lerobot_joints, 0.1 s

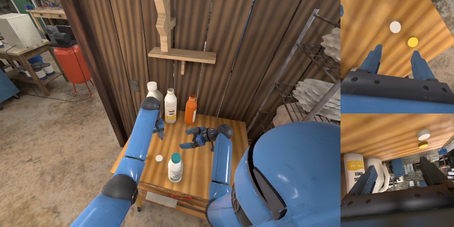R joints 44 4 110 52 -99 -64, 483 -361 977, 61 49 -62, -61 79 2, 94. L joints -43 51 59 0 -110 31, 535 -200 1027, 0 0 -100, 20 98 1, 64. Torso joints 711. Camera 102 -42 1641, 62 -36 -69, -50 -86 0
{"right_j1.pos": 43.8, "right_j2.pos": 4.3, "right_j3.pos": 110.5, "right_j4.pos": 52.4, "right_j5.pos": -99.5, "right_j6.pos": -64.3, "right_grip.pos": 100, "left_j1.pos": -42.5, "left_j2.pos": 51.1, "left_j3.pos": 59.2, "left_j4.pos": -0.3, "left_j5.pos": -110.4, "left_j6.pos": 31.0, "left_grip.pos": 69, "t1.pos": 710.6}

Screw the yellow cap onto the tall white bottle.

{"right_j1.pos": 37.2, "right_j2.pos": 6.9, "right_j3.pos": 110.2, "right_j4.pos": 42.6, "right_j5.pos": -86.2, "right_j6.pos": -51.4, "right_grip.pos": 100, "left_j1.pos": -39.1, "left_j2.pos": 48.1, "left_j3.pos": 59.2, "left_j4.pos": -0.2, "left_j5.pos": -107.4, "left_j6.pos": 46.1, "left_grip.pos": 69, "t1.pos": 710.7}
